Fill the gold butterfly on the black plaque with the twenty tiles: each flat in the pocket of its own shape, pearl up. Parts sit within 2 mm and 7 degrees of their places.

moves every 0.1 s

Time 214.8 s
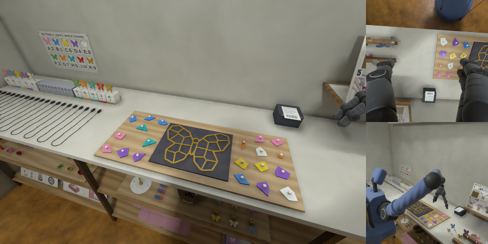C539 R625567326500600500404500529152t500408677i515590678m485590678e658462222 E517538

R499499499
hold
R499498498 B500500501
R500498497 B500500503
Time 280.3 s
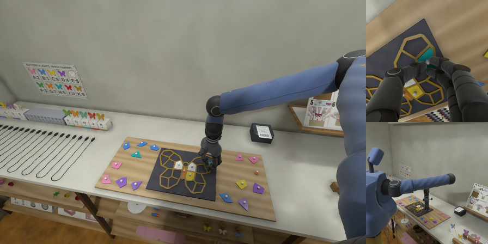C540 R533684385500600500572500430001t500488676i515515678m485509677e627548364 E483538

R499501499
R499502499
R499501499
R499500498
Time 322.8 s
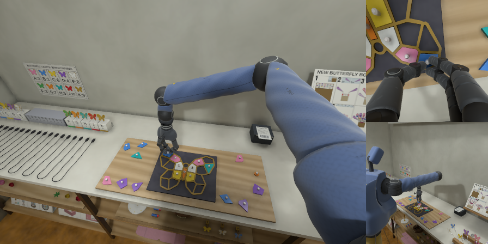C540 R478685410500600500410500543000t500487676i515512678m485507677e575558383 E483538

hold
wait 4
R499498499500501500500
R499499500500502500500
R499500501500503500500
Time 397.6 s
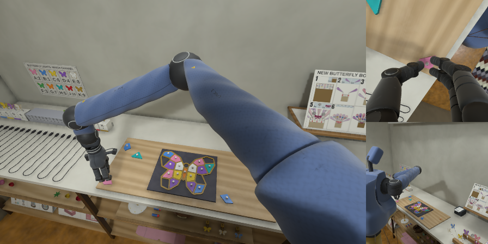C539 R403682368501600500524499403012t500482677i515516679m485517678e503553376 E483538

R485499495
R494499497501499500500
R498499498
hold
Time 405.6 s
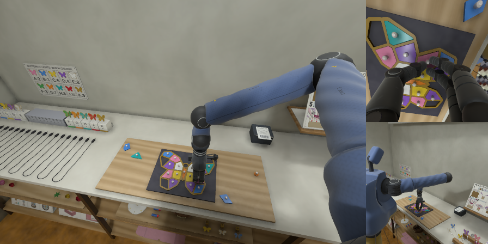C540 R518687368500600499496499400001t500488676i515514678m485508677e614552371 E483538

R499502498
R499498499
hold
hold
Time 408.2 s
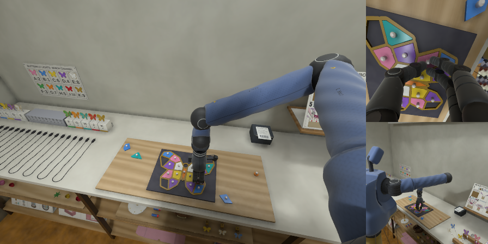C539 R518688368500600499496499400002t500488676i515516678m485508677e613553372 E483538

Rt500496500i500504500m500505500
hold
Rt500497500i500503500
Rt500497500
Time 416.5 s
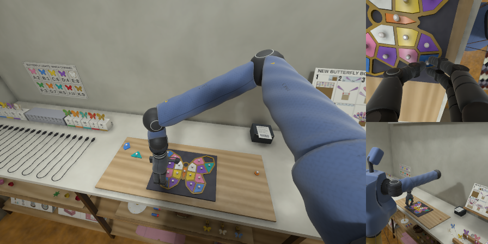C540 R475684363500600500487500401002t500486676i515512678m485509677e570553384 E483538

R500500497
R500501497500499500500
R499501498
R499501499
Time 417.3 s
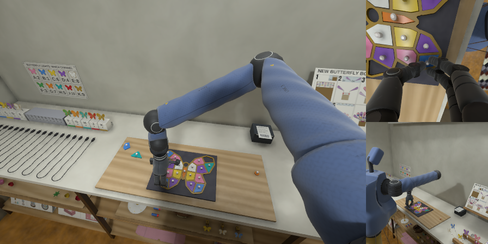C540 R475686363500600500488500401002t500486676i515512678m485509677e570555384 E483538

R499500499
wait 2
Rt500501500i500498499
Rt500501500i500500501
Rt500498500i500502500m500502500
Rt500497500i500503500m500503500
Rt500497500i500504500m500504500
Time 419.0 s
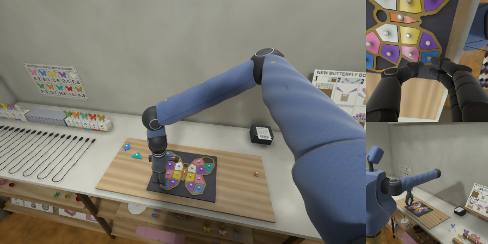C539 R473681365499600500488500401011t500482676i515517678m485515678e569551384 E483538

R472498526500503499500t500499500
R466497533500504500500
R464499535500504500500
R463498536501504500500e468502501
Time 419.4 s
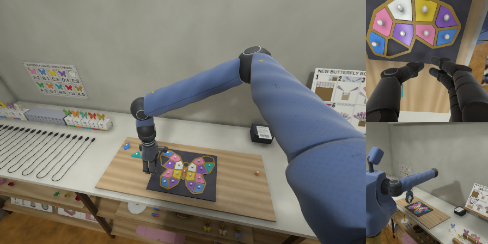C540 R459680379500600499482499402013t500482676i515517678m485516678e558551385 E483538

R463498535501504500500e465500500
R463499535501503500500
R463499535501504500500
R464499535501504501500
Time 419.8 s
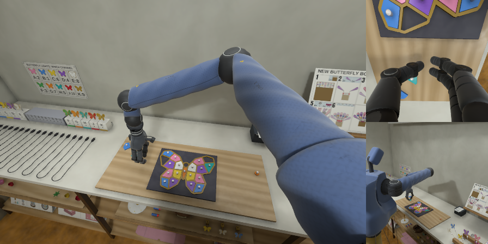C540 R443680395501600499476499403013t500482676i515517678m485516678e541552385 E483538

R467499532502503501500
R472499528502503500500
R478499520
R487499511501501501500
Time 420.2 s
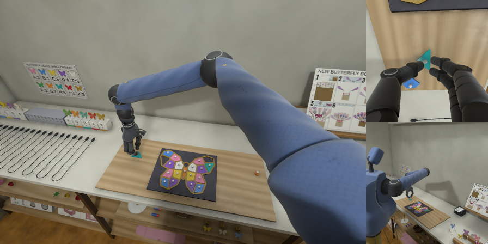C540 R431680408501600499472500404013t500482676i515517678m485516678e528554383 E483538

R495499503
R499499500
R500499499501500500500
hold
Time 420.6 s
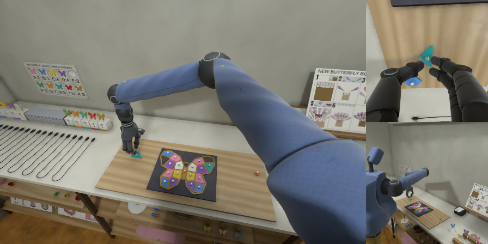C540 R430680409500600500472500404013t500482676i515517678m485516678e527554383 E483538

hold
hold
hold
R499502499
R499506499e495504500
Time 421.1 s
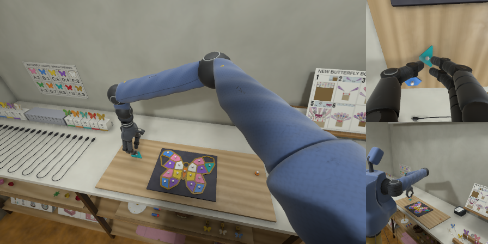C540 R429681409500600500472500404013t500482676i515517678m485516678e527555383 E483538

R499511499
R499514499
R500514498
R500509498
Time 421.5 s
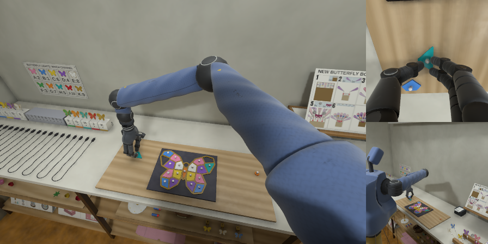C540 R430687409500600500472500404013t500482676i515517678m485516678e526558382 E483538

R499505499
R499502498
hold
hold
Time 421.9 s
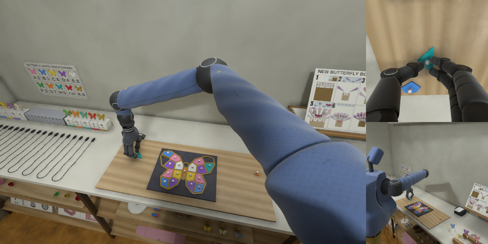C540 R429689409500600500472500404012t500482677i515517678m485516678e526559383 E483538

Rt500500501
Rm500501501
Rt500503500i500497500m500497500
Rt500505500i500496500m500495500
Rt500505500i500496500
Rt500505500i500496500m500495500
Rt500505500i500501500m500495500
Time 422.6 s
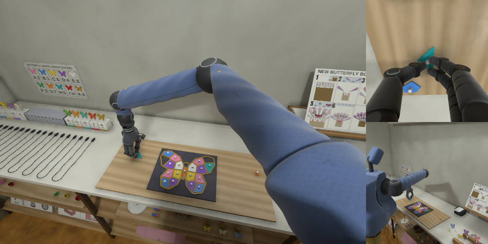C540 R429689409500600500472501404004t500486677i515514678m485511678e526559383 E483538

Rt500501500i500499500m500498500
Rt500502499i500497499m500499499
R499501498
Rt500503499i500495499m500499500
Ri500496499m500499500
R500500498
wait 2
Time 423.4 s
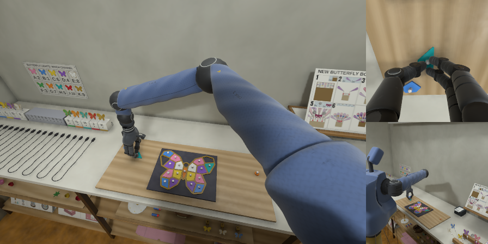C540 R429689409500600500472500404001t500488677i515514678m485508677e526559382 E483538

hold
R499499498
R499496498
R500491498
R502482498500502500500
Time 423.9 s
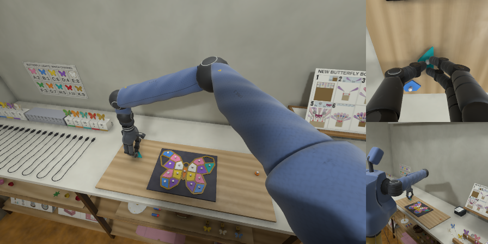C540 R430686409500600500472500404001t500488677i515514678m485508677e526558382 E483538

R505476497500505500500
R516480496500513500500
R529488493500522500500
R538495491499530500500
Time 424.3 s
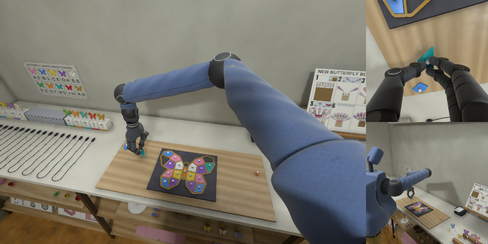C540 R439679407500600501448501414001t500488677i515514678m485508677e536555384 E483538

R543498490499534500500
R544499490500535500500
R543499489499535499500e536485501
R543500489499535499500e530472499
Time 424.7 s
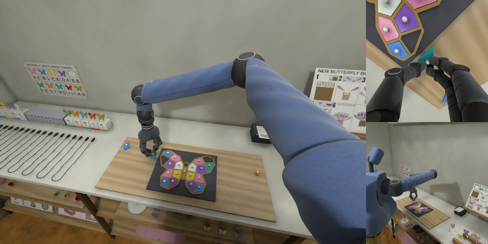C540 R458679403500600500412500453001t500488677i515514678m485508677e555555385 E483538

R540497490500533500500e535483498
R534499491499528500500
R527501494499522500500
R517507496499513500500
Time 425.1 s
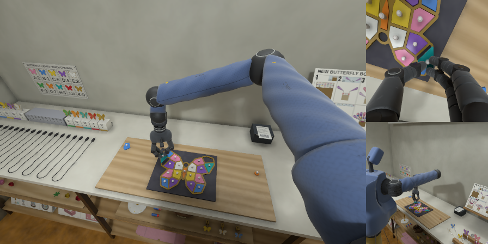C540 R472680400500600500400500490001t500488677i515514678m485508677e570553384 E483538

R505510498500505500500
R500509498500501499500
R499506498
hold
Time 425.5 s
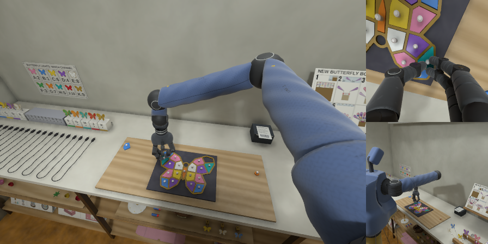C540 R473684399500600500400500492001t500488677i515514678m485508677e571556384 E483538

R500500499
hold
hold
hold
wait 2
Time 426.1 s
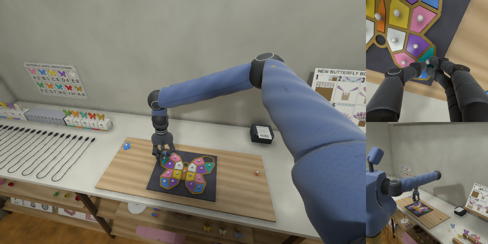C540 R473684400500600500400500492001t500488677i515514678m485508677e571556384 E483538

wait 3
R499500500
hold
R499501499
R500501499
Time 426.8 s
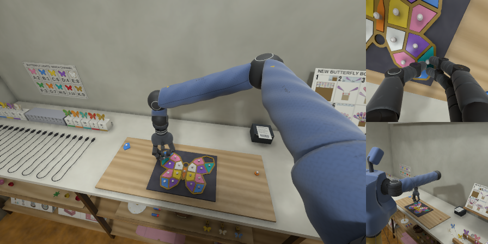C540 R473685400500600500400500492001t500488677i515514678m485508677e571556384 E483538

R500502499
R500502499
R499501499
R499500499
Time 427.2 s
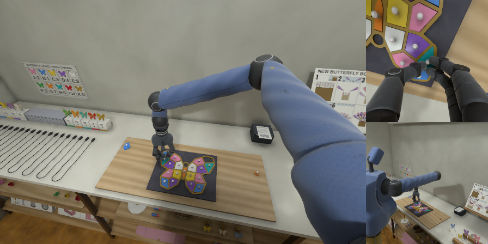C540 R473686400500600500400500492001t500488677i515514678m485508677e570557384 E483538

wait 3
Rt500501499i500498499
Rt500499500i500499500
Rt500498500i500502500m500502500
Rt500497500i500503500m500503500
Rt500496500i500505500m500505500
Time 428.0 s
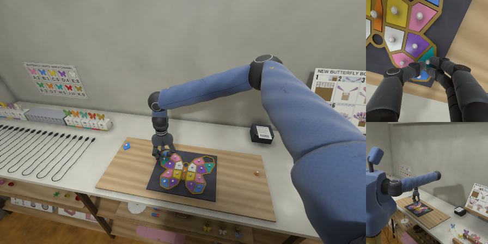C540 R473686400500600500400500492005t500485677i515516678m485510677e570557384 E483538

Rt500496500m500505500
Rt500496500i500504500m500503500
Ri500503500
R499497499i500503500
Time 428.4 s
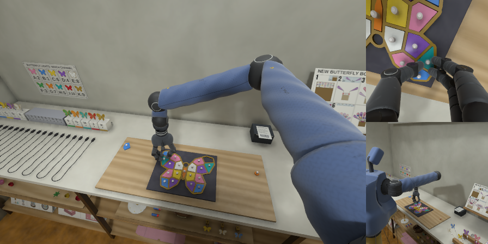C540 R473686400500600500400500492013t500481676i515520678m485513677e570557384 E483538

R499493499i500501500
R499487499i500497500m500503500
R497483499500499500500t500501500e499490500
R489485503500494500500i500497500m500503501
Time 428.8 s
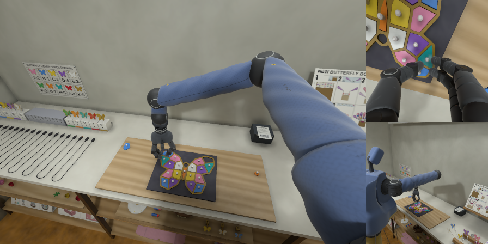C540 R472682400500600500400500490013t500481676i515518678m485515677e571555384 E483538

R476492508500487500500
R466497513500482500500
R459499517500479500500
R457499517500477500500e453495501
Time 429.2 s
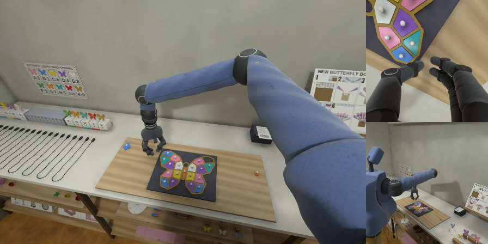C540 R457681407500600499407499463013t500482676i515517678m485517678e557553385 E483538

R457498517501476500500
R456497517502476500500
R457499516501476500500
R456498517501476501500
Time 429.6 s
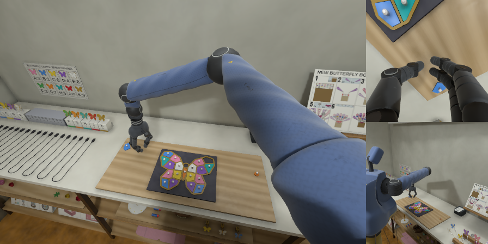C540 R438682415500600499427500431013t500482676i515517678m485517678e535551384 E483538

R456498517501477501500
R457499517501477500500
R456499517501476500500e442502484
R460499515501478501500e448502483
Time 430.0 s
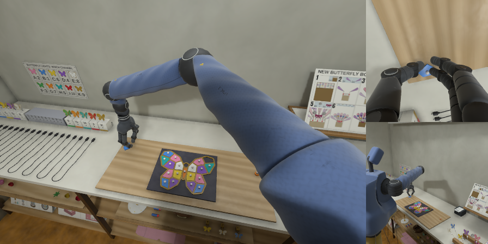C540 R419680423500600499456499410013t500482676i515517678m485517678e511549379 E483538

R466498512501481501500
R476498509502487500500
R486500505502493500500
R494500501501497501500
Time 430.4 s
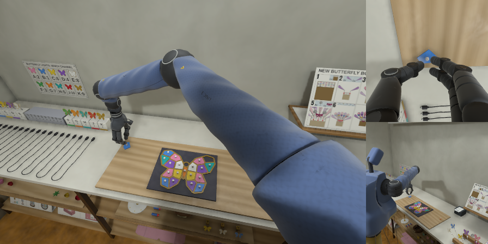C540 R410680427500600499473500404013t500482676i515517678m485517678e497550373 E483538

hold
R500499499
hold
hold
hold
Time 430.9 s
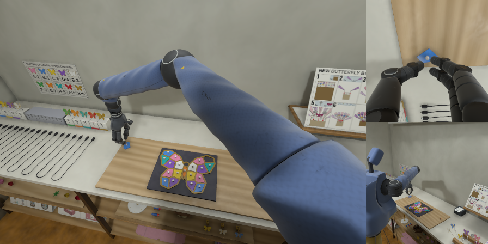C540 R410680427499600500473500404013t500482676i515517678m485517678e497550373 E483538

R500502498
R500507499
R500512499
R500514499
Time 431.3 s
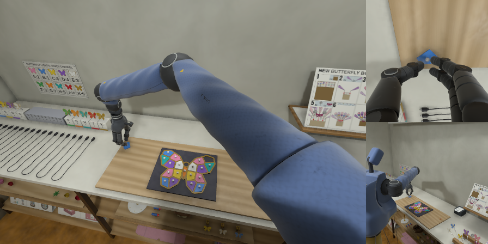C540 R410684428499600500473499404013t500482676i515517678m485517678e497552373 E483538

R500513498
R500509498
R500505499
R500502499
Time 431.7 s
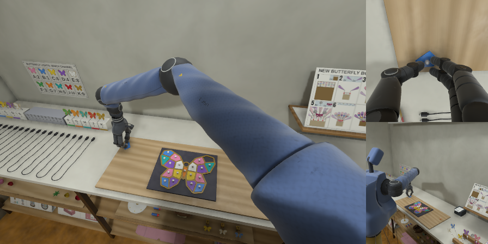C540 R410688427499600500473500404012t500482676i515517678m485517678e496556373 E483538

hold
hold
Rt500504500i500495500m500495500
hold
Rt500504500i500495500m500494500
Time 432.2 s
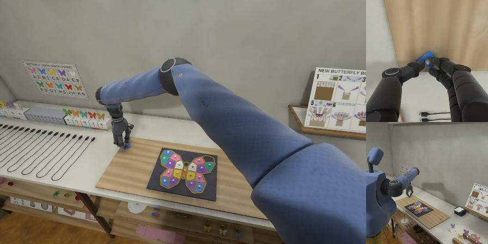C540 R410688428499600500473500404007t500485676i515515678m485514678e496556373 E483538

Rt500504500i500501500m500494500
Rt500504500i500501500m500494500
R500501499500499500500t500501499i500498499m500499499
Rt500501499i500495499m500499498
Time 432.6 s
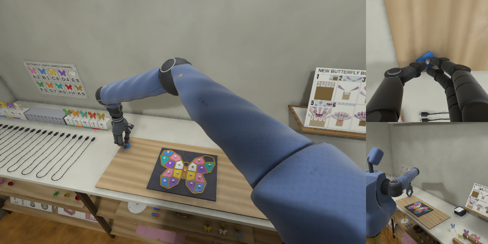C540 R410688428500600500473500404002t500488676i515515678m485509679e495556373 E483538

Rt500502499m500498498
hold
R500499498
hold
hold
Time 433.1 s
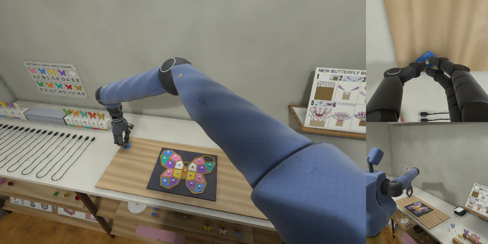C540 R410688427500600500474500404001t500487676i515513678m485507677e496556373 E483538

hold
R500499499
R500497499
R500494499
R501486498500501500500
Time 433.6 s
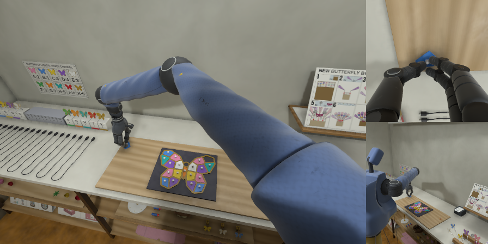C540 R410686427499600500473499404001t500487676i515513678m485507677e496555373 E483538

R503478498500502500500
R513477496500505499500
R526483492500511499500
R538490490500517500500
